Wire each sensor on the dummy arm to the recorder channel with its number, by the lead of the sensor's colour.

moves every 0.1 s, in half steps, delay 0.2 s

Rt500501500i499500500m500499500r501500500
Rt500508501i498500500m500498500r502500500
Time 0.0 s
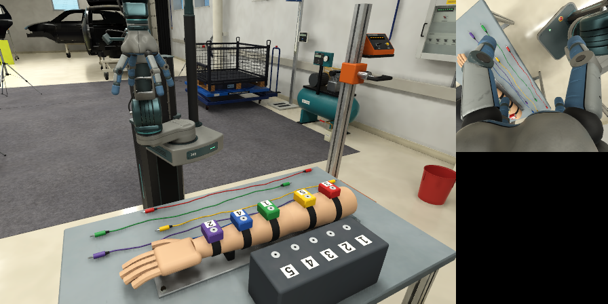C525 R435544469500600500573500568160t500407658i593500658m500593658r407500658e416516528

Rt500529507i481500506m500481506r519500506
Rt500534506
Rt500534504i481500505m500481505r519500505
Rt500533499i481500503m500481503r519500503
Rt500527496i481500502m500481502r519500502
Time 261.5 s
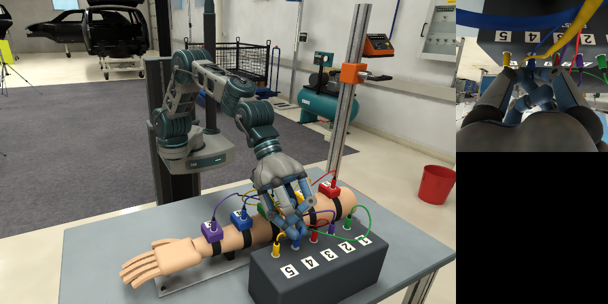C525 R537593363534571438586450490000t500487661i516500660m500488632r524500598e474528459

Rt500521486
Rt500524484
Rt500526483
R500504498
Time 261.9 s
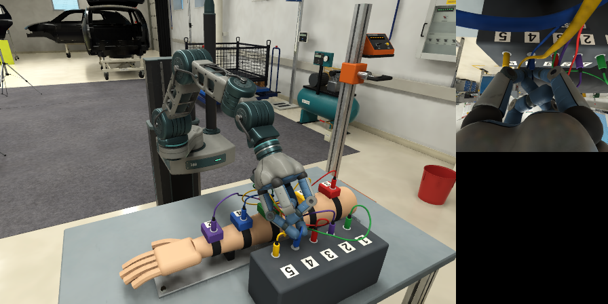C525 R538593363534571439586450490000t500487659i516500660m500488630r524500598e474528459

R500508498
R500514500
R500520500
R500528500t500508497
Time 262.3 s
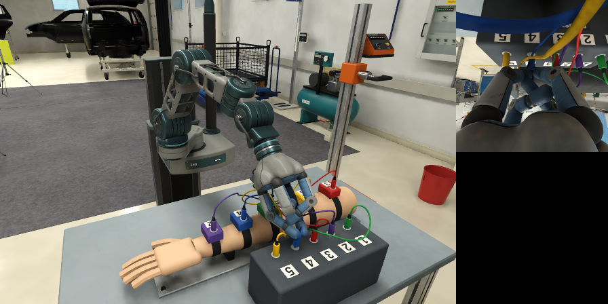C525 R538594363534571438586450490000t500488658i516500660m500488630r524500598e474528459

R500534498t500511495
R500542500t500514493
R500548500t500518490
R500554500t500521488
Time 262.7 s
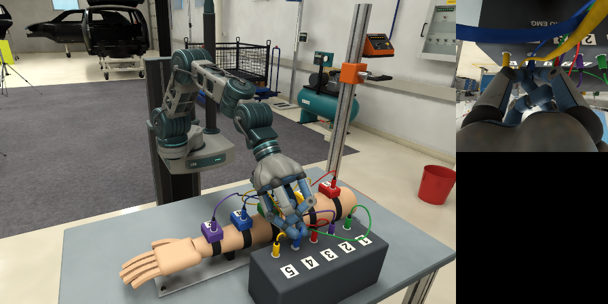C525 R538594363535569437585448491000t500488658i515500660m500488630r524500598e474528459

R500558500t500524486
R500558500
R503552495
hold
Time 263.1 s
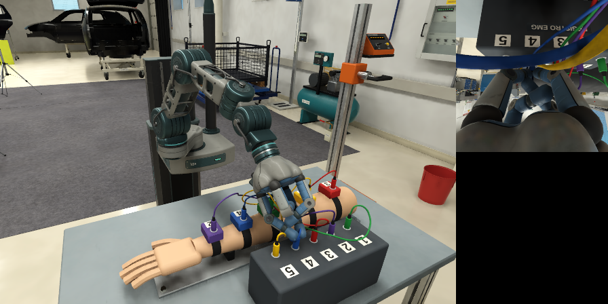C525 R537595363535569436585448491000t500488658i515500660m500488630r524500598e474528459

hold
R503544497
R503532497
R503520497505500505500
R503506497
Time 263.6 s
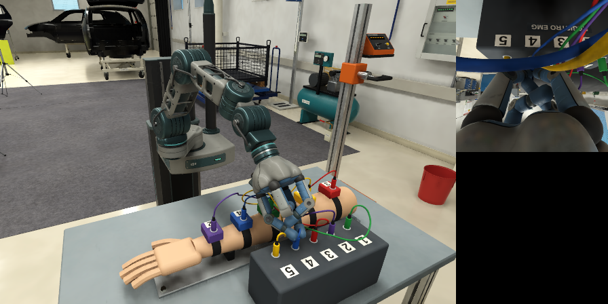C525 R537595363535569437585448491000t500488658i515500660m500488630r524500598e474528459

R503498497
R503494497t500506497
R503492497t500510495
Rt500514493
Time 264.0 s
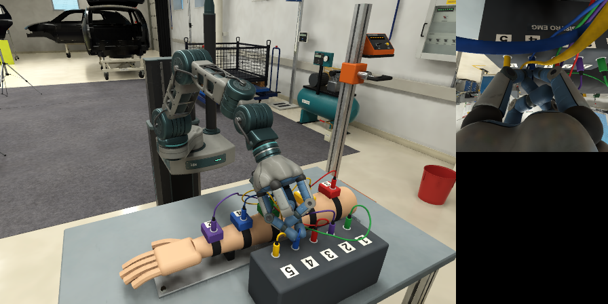C525 R537595363534571438586450490000t500488659i516500661m500488630r524500598e474528459

Rt500520489
Rt500524486
Rt500527483
Rt500512491i508500501
Rt500490498i507500500
Ri507500500
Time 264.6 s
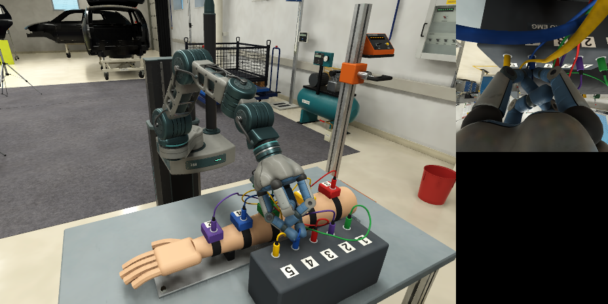C525 R537595363534571439586451490000t500487659i516500661m500487630r524500598e475528459

Rt500488499i507500500
Rt500488501i507500499
Rt500492501i507500499
Rt500496501
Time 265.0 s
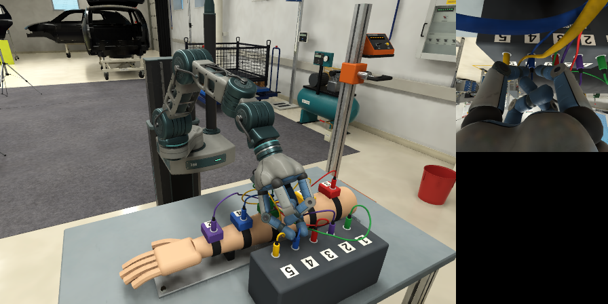C525 R538594363534571438586450490000t500476657i524500661m500484629r524500598e475528459

Rt500500501i502500498
Rt500501500i499500497
Ri499500498
hold
hold
